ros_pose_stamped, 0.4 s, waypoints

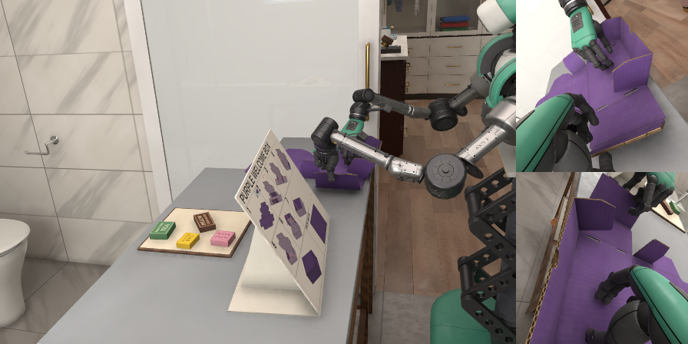R 517 -78 20, -3 -10 -99, 35 93 -10, 41, tips 15 19 124, 24 75 125, 7 75 125, -10 40 66, -21 39 60. L 553 163 50, 1 -7 -100, -16 98 -7, 24, tips 17 -21 105, 16 -77 107, 6 -44 74, -10 -40 66, -22 -39 60. Base. Camera 297 1532 645, 32 -87 -38, -95 -31 -8
right_pose: {position: {x: 0.5166, y: -0.0781, z: 0.0203}, orientation: {x: -0.180, y: -0.982, z: 0.052, w: 0.004}}
right_gripper: {position: 0.0411}
right_thumb: {thumb_x: 0.0147, thumb_y: 0.0189, thumb_z: 0.1244}
right_index: {index_x: 0.0242, index_y: 0.0747, index_z: 0.1254}
right_middle: {middle_x: 0.0072, middle_y: 0.0755, middle_z: 0.1254}
right_ring: {ring_x: -0.0099, ring_y: 0.0401, ring_z: 0.0662}
right_little: {little_x: -0.0213, little_y: 0.0389, little_z: 0.0600}
left_pose: {position: {x: 0.5527, y: 0.1631, z: 0.0497}, orientation: {x: -0.081, y: 0.996, z: -0.037, w: 0.002}}
left_gripper: {position: 0.0241}
left_thumb: {thumb_x: 0.0166, thumb_y: -0.0211, thumb_z: 0.1048}
left_index: {index_x: 0.0160, index_y: -0.0768, index_z: 0.1075}
left_middle: {middle_x: 0.0062, middle_y: -0.0436, middle_z: 0.0742}
left_ring: {ring_x: -0.0097, ring_y: -0.0399, ring_z: 0.0664}
left_little: {little_x: -0.0216, little_y: -0.0389, little_z: 0.0600}
base: {forward: 0.0000, left: 0.0000, turn_left: 0.000}

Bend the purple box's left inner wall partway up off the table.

right_pose: {position: {x: 0.5152, y: -0.0807, z: -0.0007}, orientation: {x: -0.181, y: -0.981, z: 0.075, w: 0.011}}
right_gripper: {position: 0.0515}
right_thumb: {thumb_x: 0.0152, thumb_y: 0.0197, thumb_z: 0.1239}
right_index: {index_x: 0.0260, index_y: 0.0942, index_z: 0.1260}
right_middle: {middle_x: 0.0061, middle_y: 0.0755, middle_z: 0.1254}
right_ring: {ring_x: -0.0099, ring_y: 0.0401, ring_z: 0.0664}
right_little: {little_x: -0.0211, little_y: 0.0389, little_z: 0.0602}
left_pose: {position: {x: 0.5556, y: 0.2078, z: 0.0186}, orientation: {x: -0.082, y: 0.996, z: -0.038, w: 0.001}}
left_gripper: {position: 0.0278}
left_thumb: {thumb_x: 0.0156, thumb_y: -0.0167, thumb_z: 0.1060}
left_index: {index_x: 0.0160, index_y: -0.0769, index_z: 0.1075}
left_middle: {middle_x: 0.0062, middle_y: -0.0435, middle_z: 0.0735}
left_little: {little_x: -0.0214, little_y: -0.0389, little_z: 0.0601}
base: {forward: -0.0001, left: 0.0003, turn_left: 0.001}
